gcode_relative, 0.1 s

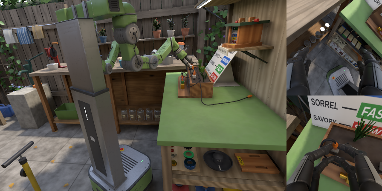R 684 -304 139, 50 -39 -77, -64 -77 -3, 7, tips 19 -8 146, 18 15 146, -18 3 146, -18 -7 146. L 550 223 128, 37 -47 -80, -39 -86 32, 126, tips 18 74 147, 18 -74 147, -18 -74 147, -18 74 147. Base. Camera -602 -886 451, 69 61 -38, 63 -77 -9

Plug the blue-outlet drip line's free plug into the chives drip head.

T1 G91 G1 X0.0 Y0.0 Z-3.4 A0.0 B0.0 C0.0 S0.0
